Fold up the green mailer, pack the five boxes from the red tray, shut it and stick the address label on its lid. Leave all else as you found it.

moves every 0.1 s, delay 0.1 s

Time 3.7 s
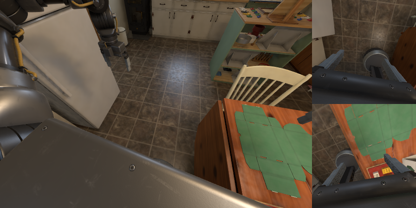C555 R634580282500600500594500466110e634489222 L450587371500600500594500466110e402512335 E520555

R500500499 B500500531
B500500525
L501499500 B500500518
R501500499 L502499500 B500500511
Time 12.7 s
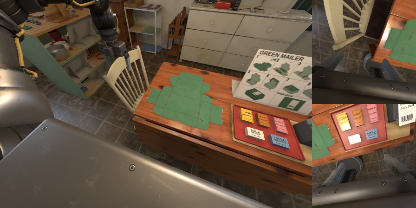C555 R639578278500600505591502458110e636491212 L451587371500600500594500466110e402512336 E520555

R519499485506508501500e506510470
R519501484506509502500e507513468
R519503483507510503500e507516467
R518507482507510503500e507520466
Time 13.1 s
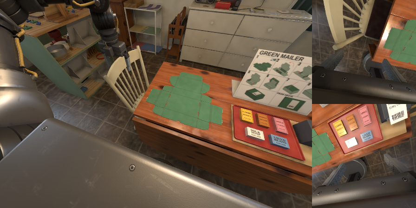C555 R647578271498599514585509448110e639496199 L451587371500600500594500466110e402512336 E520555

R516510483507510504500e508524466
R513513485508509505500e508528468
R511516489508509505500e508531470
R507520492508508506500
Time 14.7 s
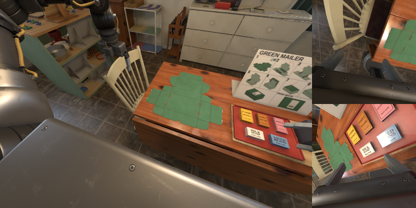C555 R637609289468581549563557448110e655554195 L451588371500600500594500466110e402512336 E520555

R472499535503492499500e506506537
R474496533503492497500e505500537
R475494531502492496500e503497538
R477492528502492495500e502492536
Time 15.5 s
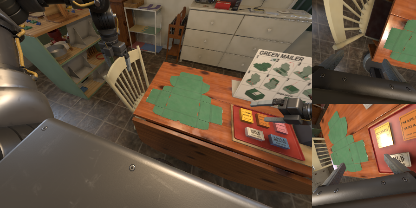C555 R618604314465581547579552468110e657550223 L451587371500600500594500466110e402512336 E520555

R491492514501496494500e497484519
R492491512501496494500e496484518
R494493510501497495500e496488515
R496494508501498496500e496489512
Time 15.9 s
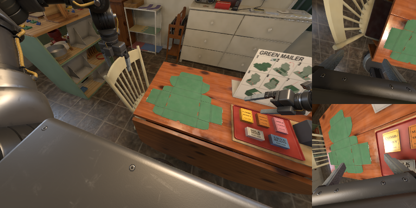C555 R614601320470584546585545474110e655543231 L451587371500600500594500466110e402512336 E520555

R498495505500499497500e498490507
R498496503500499497500
R499498502
hold
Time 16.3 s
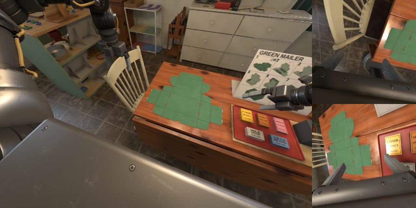C555 R613599322473585545588541475110e655541234 L451587371500600500594500466110e402512336 E520555

hold
R500501504500500499460 L503501498501501499460
R498506524498502495460 L522509492504505497460e501501501
R496512547497504491460 L542519486508509494460e505504504
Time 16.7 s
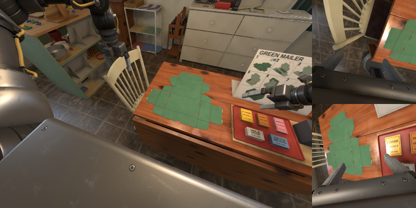C555 R613600324474585545588540475110e653540239 L452588371501600501593500465099e402512336 E520555

R495516561496505489460 L553524484511511492464e509508508
R496517563496506488460 L555524483511512490500e512512511
R496516561496506487460 L555522482511512490500e517512513
R496516561496506487460 L555522480511512490500e524513514
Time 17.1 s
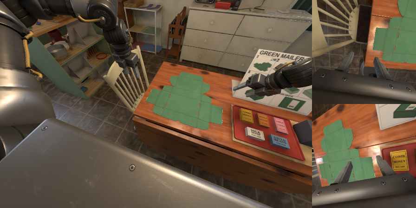C555 R611606348491591541591525467054e639537267 L473597363513598515586496450056e408516340 E520555

R496515561496505487460 L555522480511512491500
R496516560497505487467 L556523481511512491500
R494522553498505489500 L556523481511512490500
R491531542498504491500 L556522481511512490500e541520514
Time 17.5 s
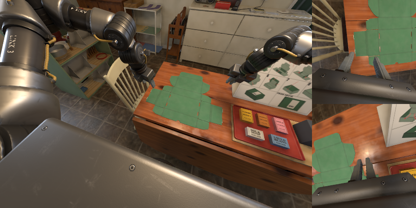C555 R610613373509593536591507459000e614540292 L497607356528592527576496435056e423523347 E520555

R488543526 L555521480511512491500
R487552514500501497500 L555522480511512491500
R492549506 L553524480510512491500
R495536503e489521503 L547527483509510492500
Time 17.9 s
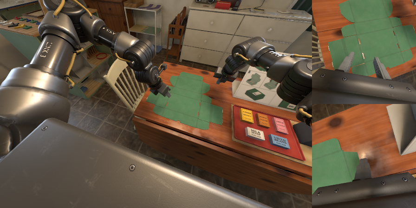C555 R605631383516593533590500457000e598553301 L519616348545583534563498422056e441534352 E520555

R497519501 L531538489507507494500
L515547495e507552503
L504543498e499543501
L501531500501500499500e495532500
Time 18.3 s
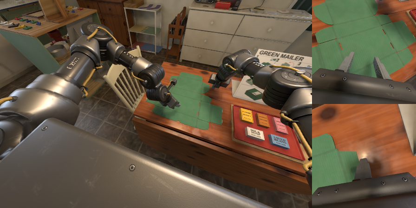C555 R604638383517593534590500456000e597556301 L531633344552577536556500417056e447553353 E520555

L500520500e495520500
L499514500
L500509500
L500507500
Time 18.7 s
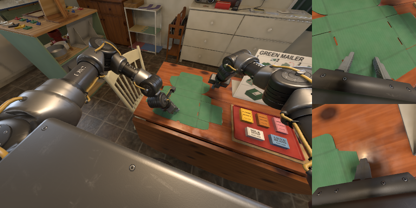C555 R604638383517593534590500456000e597556301 L531640344553576536556500417056e445560353 E520555

R500501500
hold
hold
hold
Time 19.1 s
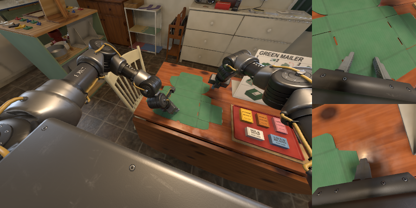C555 R604638383517593534590500456000e597556302 L531640344554576537556500417056e445560353 E520555

hold
hold
R501501501
R502501501
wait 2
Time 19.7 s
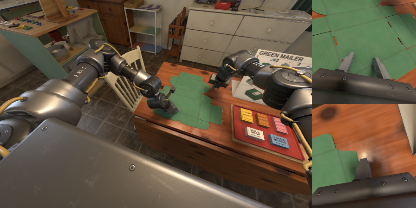C555 R605638383517593534590500456000e597556302 L531640344554576537556500417056e445560353 E520555

hold
R499507501 L500511500
R498512501 L500515500
R497512502
R497508504 L500516500
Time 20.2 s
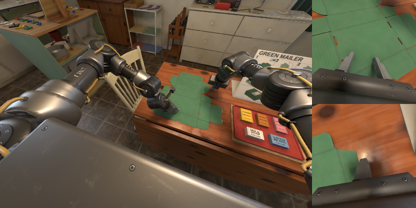C555 R604641384517593534590500456000e596559303 L531641345555575538556500417056e444561353 E520555

R496505504
R495503504
R495502504
R493502505500500501500
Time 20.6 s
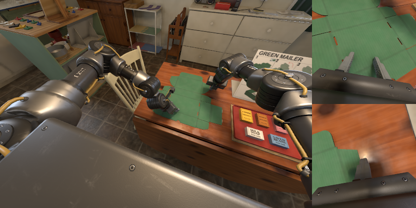C555 R603642385517592534590499456000e594560303 L531640345555575538556500417056e444561353 E520555

R493500504500500502500
R493498503500499503500
R494495503501499505500
R493492503502498507500
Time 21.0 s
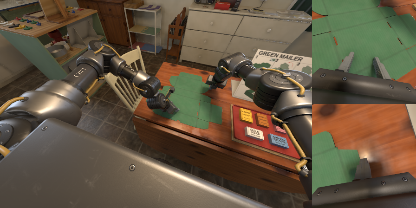C555 R602641385516592534590501456000e594559303 L531640345554575538557500418056e444561353 E520555

R492489503503497509500
R490487504503497510500
R488486505503497511500
R485486506504497512500
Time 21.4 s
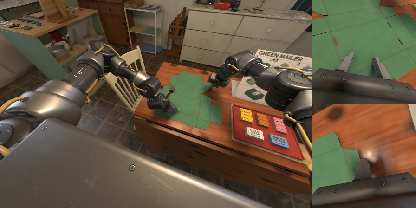C555 R600636386505592539590512458000e602556300 L531640345554575538557500418056e444561353 E520555

R484489507504497513500
R485493506504497513500
R495502502505496514500
R508512497505496516500
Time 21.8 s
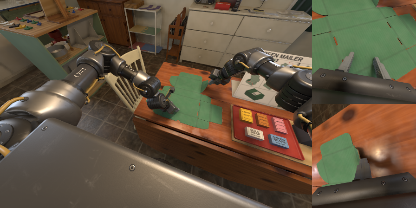C555 R595630388489589545588530463000e610556296 L531640345555575538557500418056e444561353 E520555

R515518495506496517500
R514517496506496518500
R512507496504497518500
R510497497501498517500
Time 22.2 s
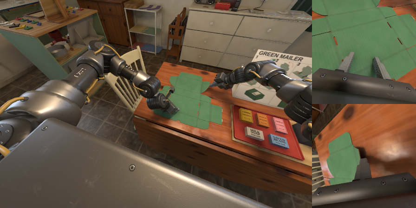C555 R600636386466579551580553471000e618565290 L531640345554575538557500418056e444561353 E520555

R507495499500499511500
hold
hold
hold
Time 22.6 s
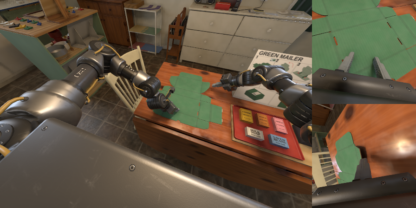C555 R603634385456574551573563472000e618566290 L531640345555575538557500418056e444561353 E520555

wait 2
R500504503
R500504504
R500504503
hold
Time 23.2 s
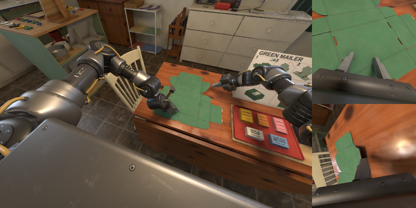C555 R603634385456574551573563472000e617566290 L531640345555575538557500418056e444561353 E520555

hold
R497503504502498508524e495506503
R493505507503497515500e484513508
R491507507503497515500
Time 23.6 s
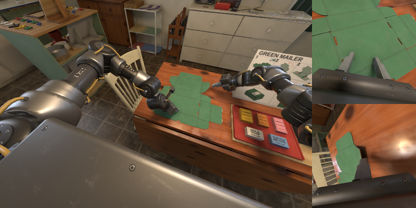C554 R601635386450570551568568474000e615568292 L531640345555575538557500418056e444561353 E520555

R490506507502498510500
R488507506501499505500
R487506507
R487506507
